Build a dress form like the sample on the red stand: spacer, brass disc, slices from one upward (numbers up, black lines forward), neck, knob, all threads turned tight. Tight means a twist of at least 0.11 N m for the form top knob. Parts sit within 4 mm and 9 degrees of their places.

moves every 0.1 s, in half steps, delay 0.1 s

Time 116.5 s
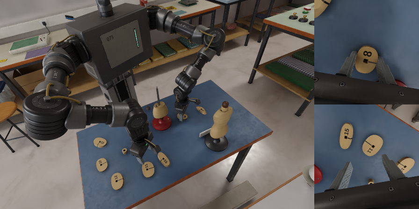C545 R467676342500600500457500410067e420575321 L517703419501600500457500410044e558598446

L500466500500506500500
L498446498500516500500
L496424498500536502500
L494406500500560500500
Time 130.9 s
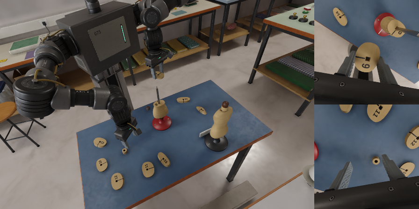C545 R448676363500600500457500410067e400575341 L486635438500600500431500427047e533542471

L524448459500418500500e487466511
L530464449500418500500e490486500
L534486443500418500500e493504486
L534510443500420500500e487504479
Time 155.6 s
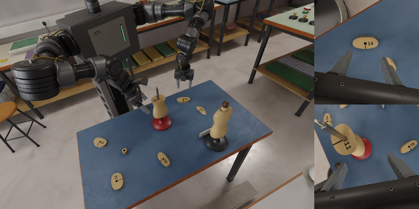C545 R470650397542590509520500402091e407562346 L523676456500600500596500473063e555576499

R472500415501578512500e500466510
R472502415503578512500
R474506413503580512500
R474512415506578510500
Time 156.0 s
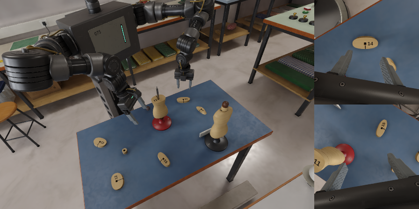C545 R464649380534594489466501406091e405555346 L523676456500600500596500473063e555576499

R474516417506578510500
R472520417508578508500
R469524419508578506500e486514491
R467530421510578504500e482518489
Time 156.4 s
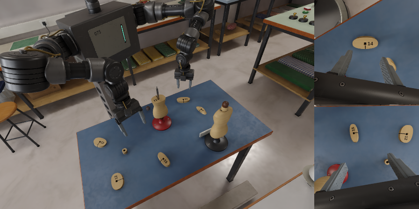C545 R457652361515597479417501444091e403556345 L523676456500600500596500473063e555576499

R465534426510576504500
R463536428510576502500
R461542432510576500500
R459546436512576499500
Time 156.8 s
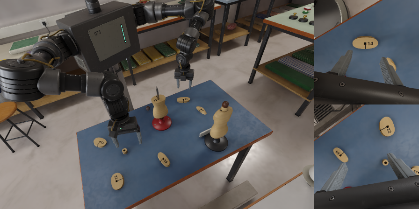C545 R450659345501598482400500496091e399561343 L523676456500600500596500473063e555576499

R454552442512578499500
R454554446510578496500
R454560454508578494500
R454562458508578492500e454548488
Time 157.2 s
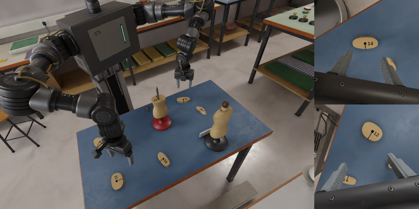C545 R441669333495599491413500549091e391571339 L523676456500600500596500473063e555576499

R455566466506578490500e452548490
R459568472504574490500
R469562481504556492500
R479550487502536496500
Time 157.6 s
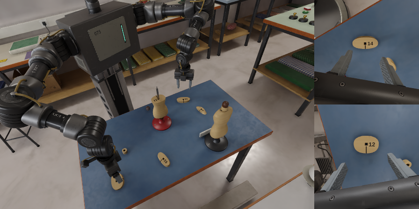C545 R432683326498600498451500587091e382582337 L523676456500600500596500473063e555576499

R490536496
R496522500500504498500
R500510500
R498502500500500500500
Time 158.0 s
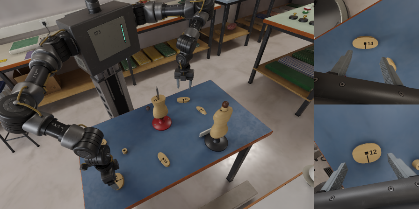C545 R429691325500600500466500594091e380588337 L523676456500600500596500473063e555576499

hold
hold
hold
R500518502
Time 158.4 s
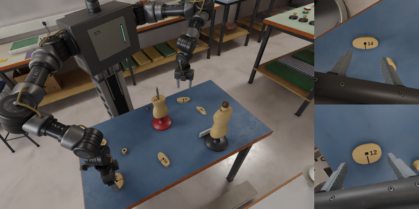C545 R429691324500600500466500594091e379588337 L523676456500600500596500473063e555576499

R500536502
R500548502
R502544500500502500500
R502534500
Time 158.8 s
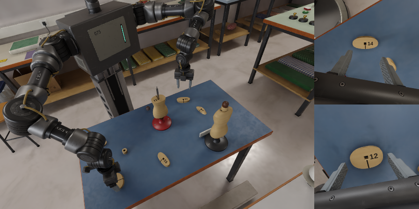C545 R429698325500600500466500594091e381592338 L523676456500600500596500473063e555576499

R500522500
R498510500
hold
hold
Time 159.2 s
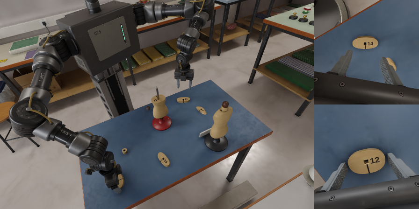C545 R429702325500600500467500594091e383595339 L523676456500600500596500473063e555576499

hold
R502500500500500500483
hold
hold
hold
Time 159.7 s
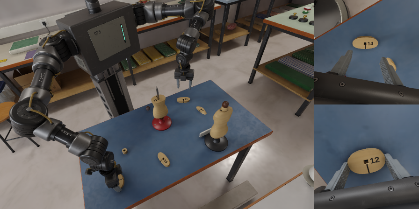C545 R429702325500600500467500594078e383596339 L523676456500600500596500473063e555576499

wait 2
R500492500
R500480502
R504458508500496500500e494470494
R509434516500490500500e490454494
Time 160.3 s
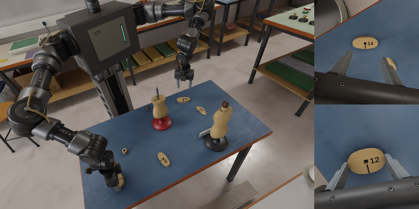C545 R429700325500600500466500594078e382594338 L523676456500600500596500473063e555576499

R519410531500476500500e496436494
R532394549500460500500
R539392566500450500500
R547394576500446500500
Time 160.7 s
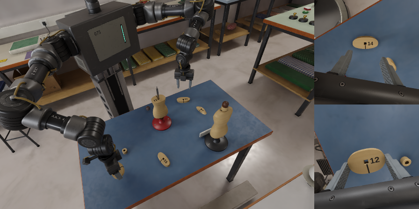C545 R433684331500600500452501588078e381583337 L523676456500600500596500473063e555576499

R550398584500446502500
R554404588502446502500
R558408593502444502500e561432521
R558412593502446500500e567414531
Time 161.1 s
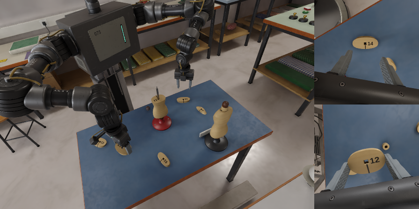C545 R445661349501600500420501560078e388570339 L523676456500600500596500473063e555576499

R558414597500446500500e574410541
R558418599500446500500
R560424601500446502500
R562426601502446500500
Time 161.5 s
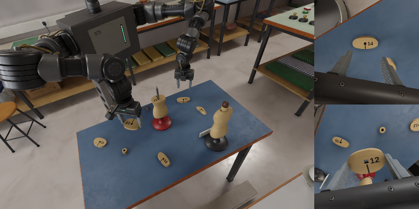C545 R455646366501600499405501531078e402554346 L523676456500600500596500473063e555576499

R564432603502446500500
R566436605500446500500e575446569
R565444607500446500500e577450577
R567452611500446500500e577460581
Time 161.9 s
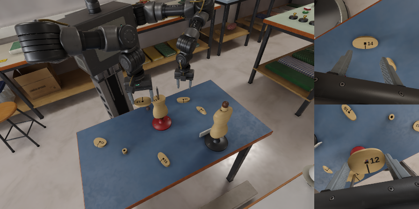C545 R470630389500600499401500488078e418543358 L523676456500600500596500473063e555576499

R560470601502454500500e571476577
R550494584502466500500
R537510560502482500500
R523516535500492498500
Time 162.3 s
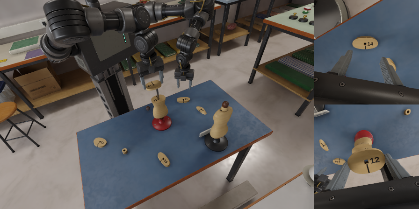C545 R482626408500600500409500460078e432537373 L523676457500600500596500473063e555576499

R509512516
R502506506
hold
hold
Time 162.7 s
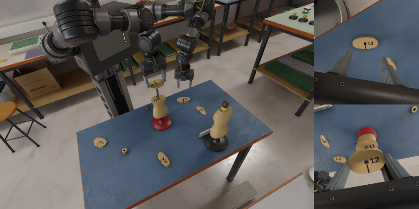C545 R484628411501600500409500458078e436539376 L523676456500600500596500473063e555576499

hold
R500508500500502500500
R500516500
R500518500500502500500
R500516500
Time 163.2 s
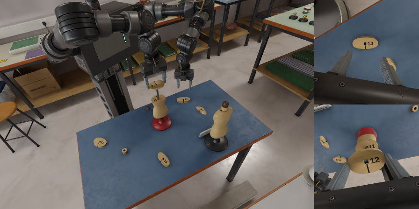C545 R484630411500600500409500459078e437540376 L523676456500600500596500473063e555576499

R500516500
R498520500
R498522500
R500526500
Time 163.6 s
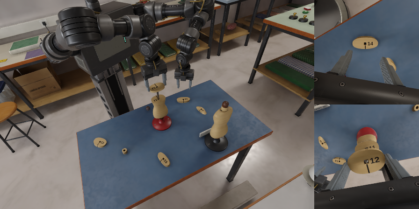C545 R484634411500600500409500459078e438543376 L523676456500600500596500473063e555576499

R500534500
R500542500
R500550500
R500554500
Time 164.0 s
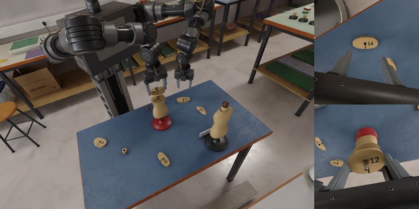C545 R484641411500600500409500459078e440547375 L523676456500600500596500473063e555576499

R500546500
R500536500
R500522500
R500514500500500500515
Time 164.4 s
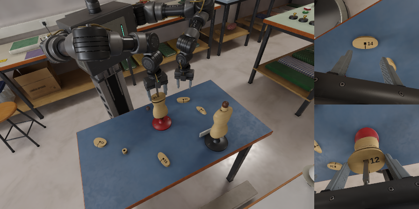C545 R484650411500600500409500459078e442554374 L523676456500600500596500473063e555576499

R500506500
hold
hold
hold
